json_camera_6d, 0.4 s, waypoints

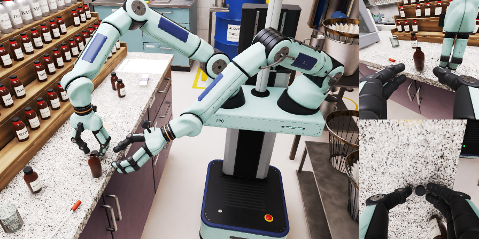R -331 117 1078, 1 83 56, 98 9 -16, 33, tips 0 -29 177, 15 27 178, -15 27 178. L -211 131 978, -90 44 7, -21 -55 81, 66, tips 0 45 177, 15 -43 178, -15 -43 178. Camera 722, -1 -83 -56
{"right": {"position": [-0.331, 0.117, 1.078], "rotation": [0.184, -0.555, 0.811, 0.983, 0.093, -0.159], "gripper": 0.033, "thumb": [0.000, -0.029, 0.177], "index": [0.015, 0.027, 0.178], "middle": [-0.015, 0.027, 0.178]}, "left": {"position": [-0.211, 0.131, 0.978], "rotation": [-0.394, -0.711, -0.583, -0.209, -0.549, 0.809], "gripper": 0.066, "thumb": [0.000, 0.045, 0.177], "index": [0.015, -0.043, 0.178], "middle": [-0.015, -0.043, 0.178]}}

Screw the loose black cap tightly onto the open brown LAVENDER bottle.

{"right": {"position": [-0.332, 0.122, 1.081], "rotation": [0.184, -0.554, 0.812, 0.983, 0.094, -0.158], "gripper": 0.033, "thumb": [0.000, -0.027, 0.176], "index": [0.015, 0.026, 0.178], "middle": [-0.015, 0.026, 0.178]}, "left": {"position": [-0.211, 0.131, 0.978], "rotation": [-0.393, -0.711, -0.583, -0.209, -0.549, 0.809], "gripper": 0.066, "thumb": [0.000, 0.046, 0.177], "index": [0.015, -0.043, 0.178], "middle": [-0.015, -0.043, 0.178]}}
